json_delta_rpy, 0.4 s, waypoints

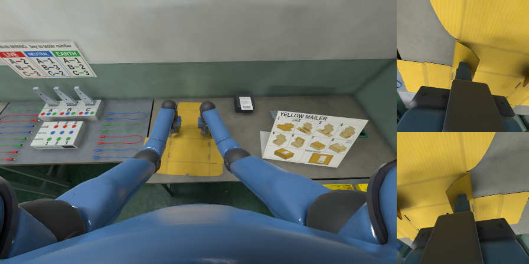R 592 -64 48, 0 -1 -100, -7 -100 1, 0. L 606 129 49, 0 0 -100, -7 -100 0, 0. Base. Camera 97 -2 868, 52 -2 -86, -3 -100 0

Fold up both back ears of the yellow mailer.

{"right": {"position": {"x": 1.6, "y": 14.5, "z": -31.6}, "rotation": {"roll": 0.2, "pitch": 0.0, "yaw": 0.0}}, "left": {"position": {"x": -0.9, "y": -13.8, "z": -31.7}, "rotation": {"roll": -0.2, "pitch": 0.0, "yaw": 0.0}}, "base": {"forward": 0.1, "left": 0.0, "turn_left": 0.0}}
